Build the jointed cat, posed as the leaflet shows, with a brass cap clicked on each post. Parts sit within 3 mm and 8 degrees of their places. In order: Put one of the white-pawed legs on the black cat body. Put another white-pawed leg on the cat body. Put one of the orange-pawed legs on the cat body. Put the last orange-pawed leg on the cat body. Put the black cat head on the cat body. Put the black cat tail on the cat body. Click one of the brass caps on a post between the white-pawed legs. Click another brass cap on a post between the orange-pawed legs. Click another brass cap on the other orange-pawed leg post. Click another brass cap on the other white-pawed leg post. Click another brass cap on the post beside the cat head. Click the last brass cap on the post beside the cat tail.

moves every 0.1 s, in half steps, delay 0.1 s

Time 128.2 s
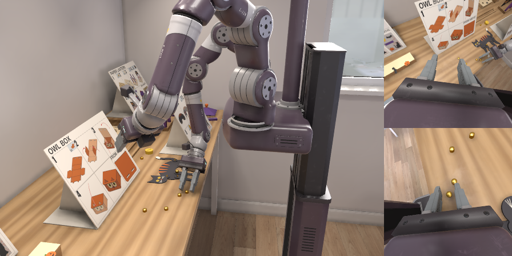C519 R495666541476570433406500534033e504556581 L458588464456567560581500559050e511491455

hold
R502498501498500499467
hold
hold
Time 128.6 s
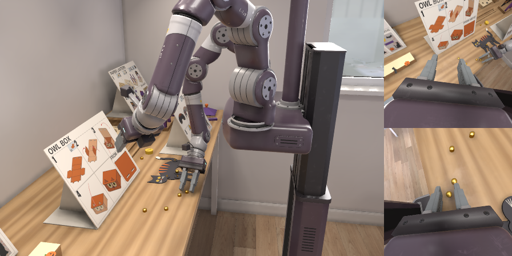C519 R495667541476570432406501534016e504557581 L458588464456567560581500559050e511491455

hold
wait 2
R502474507499502502500
R501452515499506502500
R498450542500520500500
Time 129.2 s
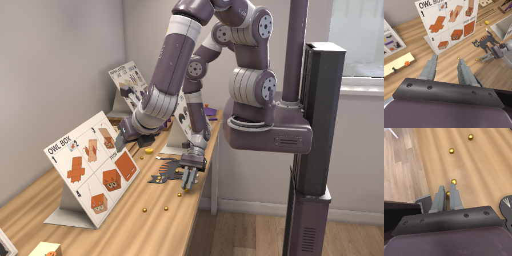C519 R495663542475569433407500535014e505555582 L458588464456567560581500559050e511491455

R494460570500532500500
R492472587500538500500
R493482591500538500500
R493488591500540500500
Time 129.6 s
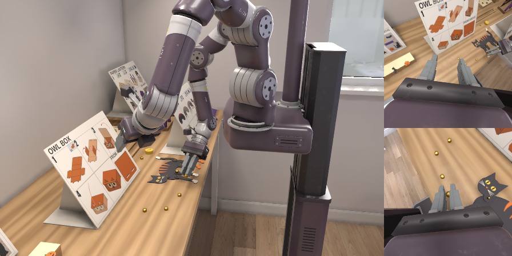C519 R494655556460569440417500555014e509547592 L458588464456567560581500559050e511491455

R493492591500540500500
R494496589503540499500
R494498589503540499500
R493500591500540500500
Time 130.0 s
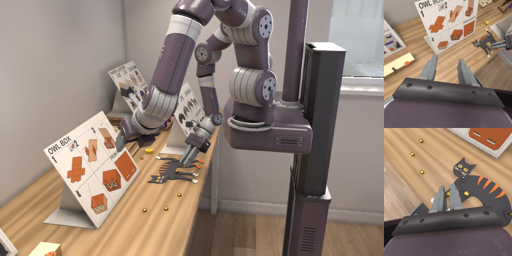C519 R492654574445569453435500576014e516545606 L458588464456567560581500559050e511491455

R494502594500540500500
R494504594501540498500
R494506594503540499500
R496510594502540501500
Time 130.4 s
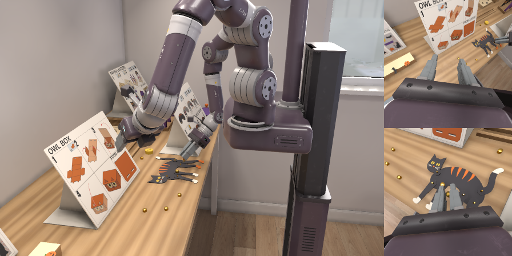C519 R490655593434569470459501591014e524545615 L458588464456567560581500559050e511491455

R496514588500540500500
R499526563501530498500
R500536536501516498500
R501526515
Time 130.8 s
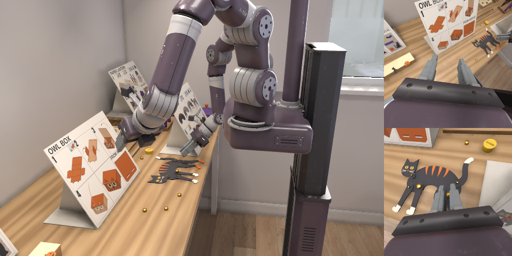C519 R490659608429569486481501598014e528549620 L458588464456567560581500559050e511491455

hold
R503500499502502501500
hold
hold
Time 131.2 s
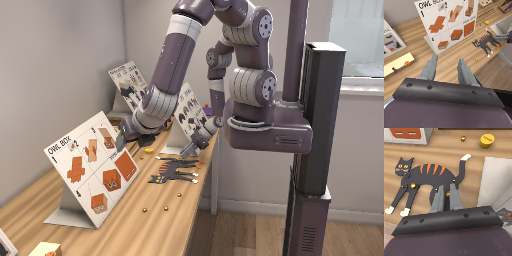C519 R490661609429569488483500599014e529552620 L458588464456567560581500559050e511491455

hold
hold
hold
R500498500
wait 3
R501504498
R501508498
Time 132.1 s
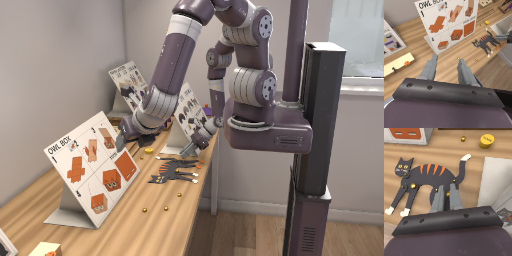C519 R489661609429569488483500599014e529552620 L458588464456567560581500559050e511491455

R501508498
hold
R503504499
R502506501
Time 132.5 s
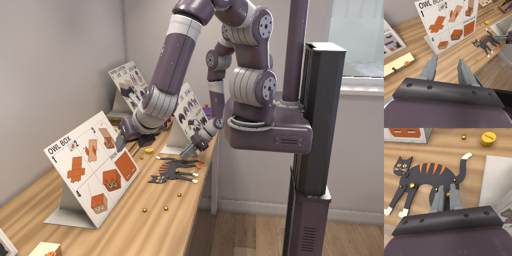C519 R489663609429569488483500599014e528554620 L458588464456567560581500559050e511491455

R502506501
R502504501
R500504500
R500504500
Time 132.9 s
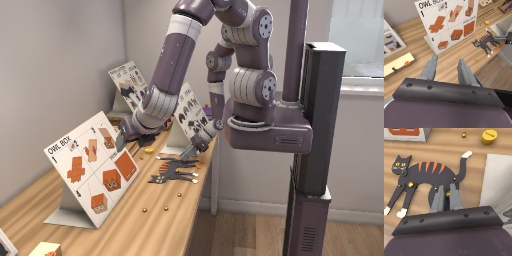C519 R489665609429569488483500599014e528555620 L458588464456567560581500559050e511491455

R502504501
R503506499
R503508499
R500510500
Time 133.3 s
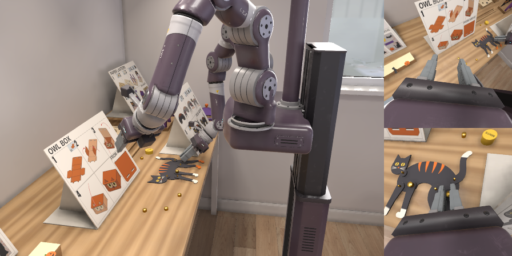C519 R489665609428569488483500599014e528556620 L458588464456567560581500559050e511491455

hold
hold
hold
R503502499
R503498499499500497510
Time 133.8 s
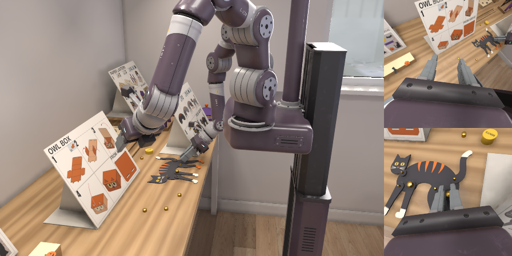C519 R489665609428569488483500599014e528556620 L458588464456567560581500559050e511491455

R501498498499500497508
hold
hold
R502498501
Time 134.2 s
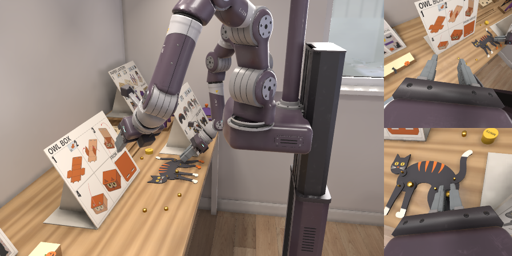C519 R489665609429569488483501599022e528556620 L458588464456567560581500559050e511491455

hold
R502494501
R501476498500498500500
R501456490500496500500
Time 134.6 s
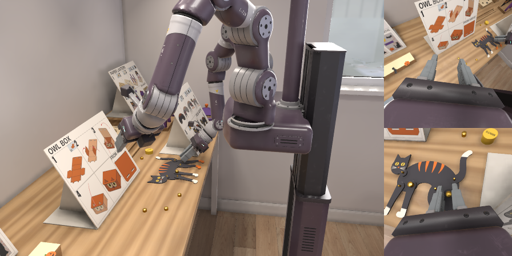C519 R489663609429570487483501599022e528554620 L458588464456567560581500559050e511491455

R501452462500484500500
R501460432500470500511
R500474417500462500500
R501486413499460502500
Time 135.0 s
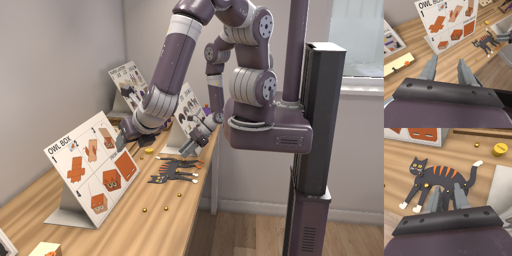C519 R489656600432570478469500595033e526547617 L458588464456567560581500559050e511491455

R502494411499460502500
R503496414497460501500
R504498412498460499500
R506498413500460500500
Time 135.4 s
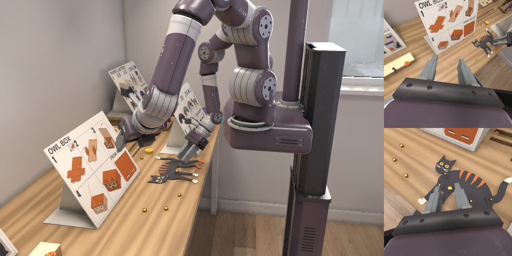C519 R489654582441570460444500583033e520545611 L458588464456567559581500559050e511491455

R506498413499460502500
R506500413497460501500
R505502415498460499500
R505502415500460500500
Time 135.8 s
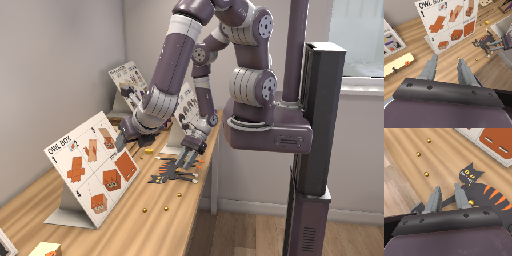C519 R490655564454570445423500564033e512545600 L458588464456567559581500559050e511491455

R506502417499460502500
R507506420497462501500
R507516439498470499500
R506522460500480500500
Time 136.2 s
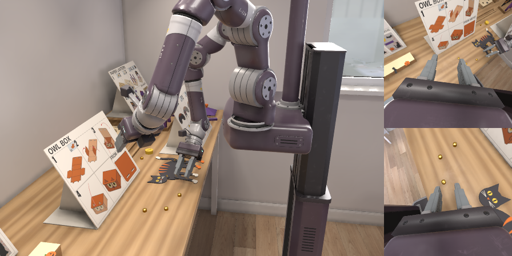C519 R490656547471570435409500541033e506546587 L458588464456567559581500559050e511491455

R504516482500490500500
hold
R502500501
hold
